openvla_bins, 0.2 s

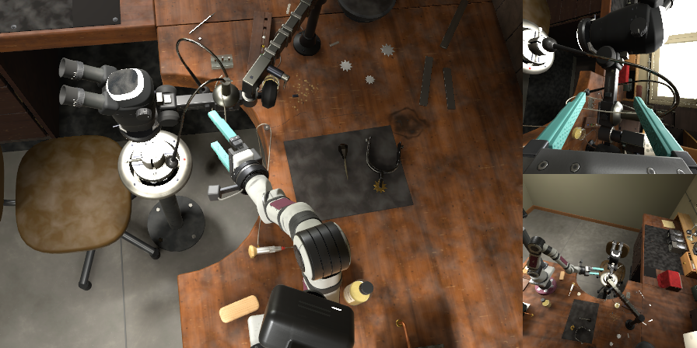R -101 -92 1177, -51 -63 58, 1 -68 -73, 80. Camera 2221, 6 -33 -94

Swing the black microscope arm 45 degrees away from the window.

110 105 146 128 128 128 220
